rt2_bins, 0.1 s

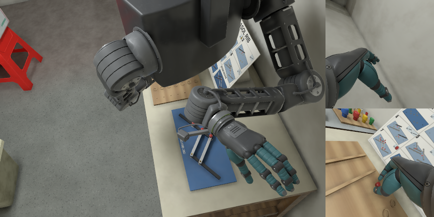R -254 192 24, 0 0 -100, -9 100 0, 13, tips 15 27 125, 15 66 125, 7 44 74, -10 40 66. L 446 -154 505, 84 0 -55, -55 0 -84, 96, tips 15 12 123, 21 -106 124, 4 -106 125, -13 -107 122. Base. Camera 507 -376 1048, -52 25 -82, 56 82 -11

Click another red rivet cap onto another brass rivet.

0 128 128 128 128 128 128 234 128 133 128 129 124 127 128 128 128 128 128 128 128 128 128 128 128 128 0 128 128 128 128 128 128 128 128 128 128 128 128 128 128 128
